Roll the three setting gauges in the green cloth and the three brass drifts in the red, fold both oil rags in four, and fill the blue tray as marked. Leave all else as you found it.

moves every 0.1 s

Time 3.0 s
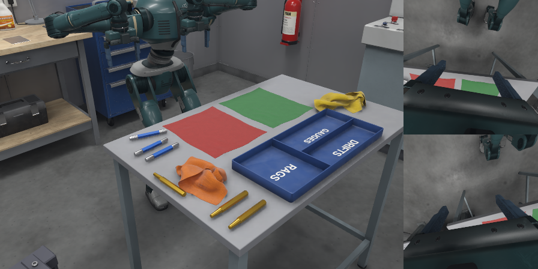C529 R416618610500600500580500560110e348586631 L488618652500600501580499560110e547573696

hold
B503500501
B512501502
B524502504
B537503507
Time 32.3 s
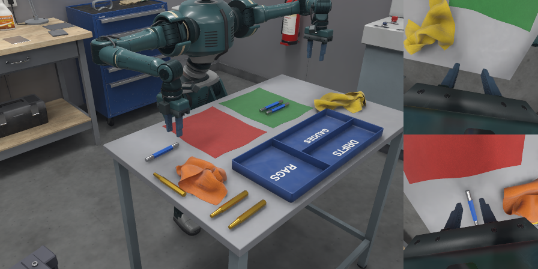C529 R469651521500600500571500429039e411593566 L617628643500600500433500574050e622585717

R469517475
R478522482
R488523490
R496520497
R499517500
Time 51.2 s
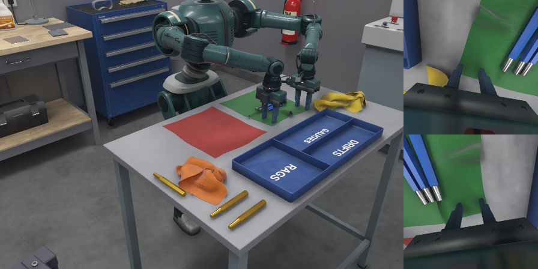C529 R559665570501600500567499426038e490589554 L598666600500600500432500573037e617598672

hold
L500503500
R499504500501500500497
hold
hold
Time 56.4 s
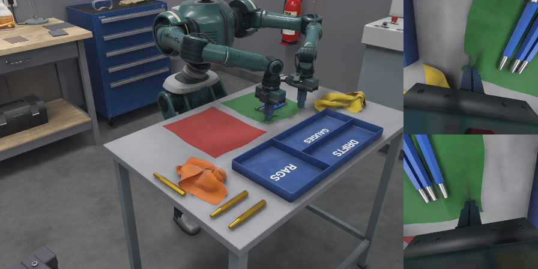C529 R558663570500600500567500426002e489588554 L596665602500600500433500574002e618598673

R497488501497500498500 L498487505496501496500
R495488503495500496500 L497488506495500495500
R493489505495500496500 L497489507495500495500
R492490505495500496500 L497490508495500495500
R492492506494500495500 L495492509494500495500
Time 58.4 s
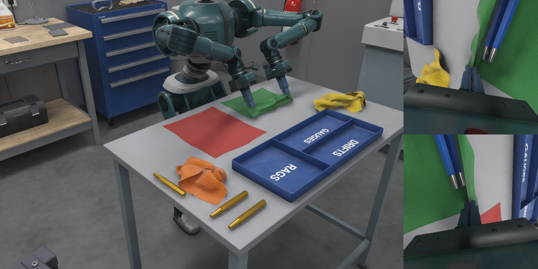C529 R544657583537585462557447437002e480581552 L585659618535584459443554562002e622597687

R494506503496501498500 L499506506498499496500
R496505501 L500505505499499497500
R497504499498501500500 L501504503
R497502498
hold
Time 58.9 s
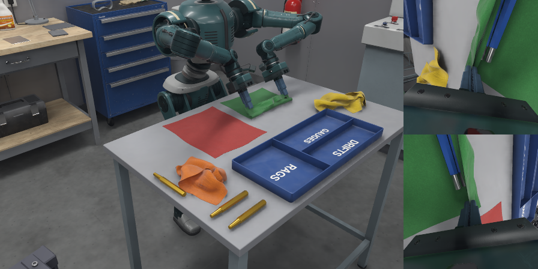C529 R543659585540582458555442439002e482583552 L583660619538582456445558560002e622599686

hold
R498501498498501501500 L503502502500499498500e500499499
R498501499 L502502502500499497500e499497495
R498502500497501500500 L501502501499499496500e499501494
R498502500496501498500 L500502501498499496500
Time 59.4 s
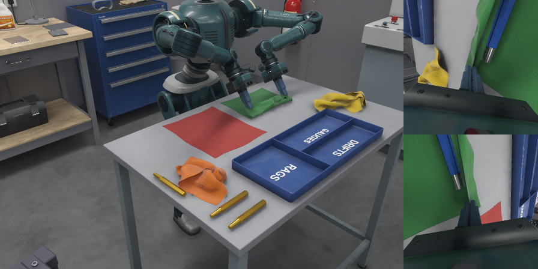C529 R543659585540581457554441440002e484583552 L583660619540580455446560559002e622598685

R499502500495501498500 L500502501498499496500
R499501500496501499500 L500502501498499496500
R499501500497500500500
R499501499498500500500 L501502501500500498500
hold
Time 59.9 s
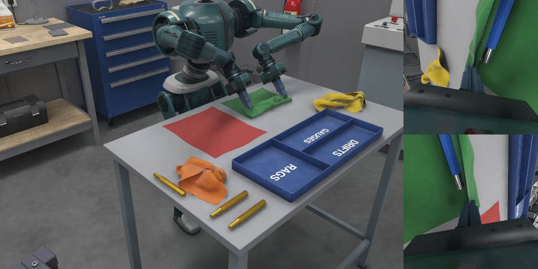C529 R543659585543577452552436443002e487585553 L583661620544576452449565557002e621600683

hold
hold
hold
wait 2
R499501499499501501516 L502501501501499499516
hold
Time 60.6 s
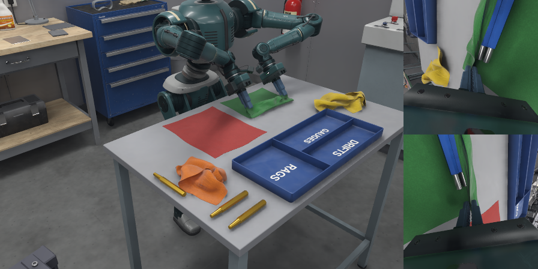C529 R543659585542576451552436444010e487585553 L583661620545576453449565557007e621600683

R500501500
L500501499500500500500
hold
L500500500
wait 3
R499501501500499499500 L499500500
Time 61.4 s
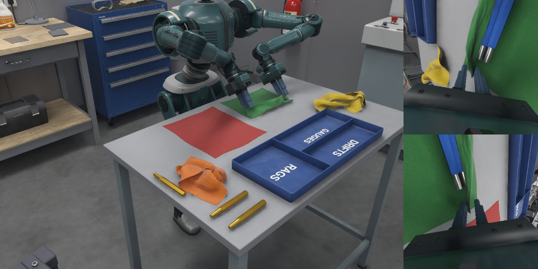C529 R543659585542576451552436444018e487585553 L583661620545576453449565557018e621600683

R499501503500499499505 L497500502500500500505
R497501505500499499500 L494501504499500500500
R496500508500499498506 L492500505499501500503
R493499510502500500500 L490499508501501502500
R491497510504500503500e499494500 L490497510503500503500
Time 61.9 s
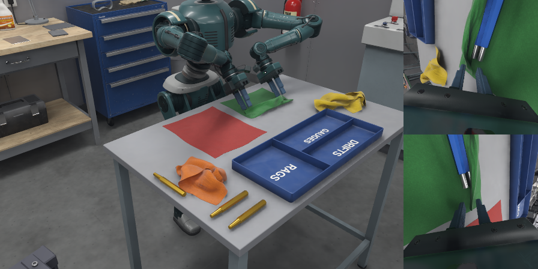C529 R540659589543577453552436443025e488586553 L579661623543577453448564557025e621601682

R491494510505500504500 L490495511505500505500
R491493510506500505503 L491493510506500505503
R492492509506500506500 L492493508506500505500
R492492508507500506500 L493493508507500506500
R493493508506500506500 L493493507507500506500
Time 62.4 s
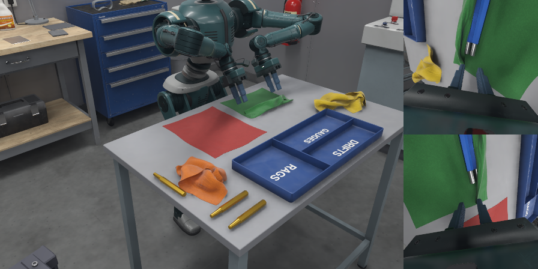C529 R536655594536585462557448437028e485582553 L575657627535585462443552563028e621599683

R494493507506500505500 L494493506506500505500
R496494506505500504500 L495494505505500504500
R497495504504500503500 L497495504504500504500
R498496502502500502500 L498496503
R499498501501500502500 L499498502501500501500
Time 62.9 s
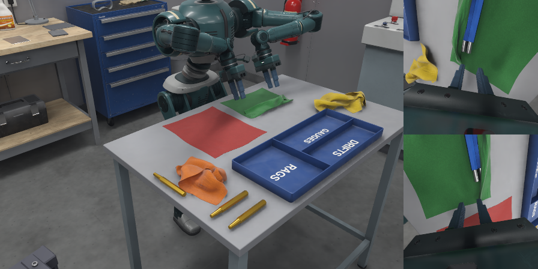C529 R534653596530590468560456434028e482579553 L573654629530590467440544567028e621596684

R499499501501500501500 L499499501
R500500500
hold
hold
hold
R502500499501500501500 L501500498501500501500
